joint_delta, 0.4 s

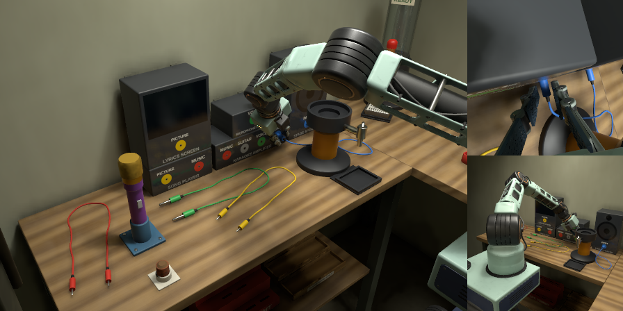R joints -39 67 -48 78 8 36 7, 699 -36 52, 31 -55 -78, 0 -82 57, 26. Torso joints 322. Base. Camera -98 719 671, 68 -50 -53, -59 -81 -1

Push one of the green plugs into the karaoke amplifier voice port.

R490490496511498502501503
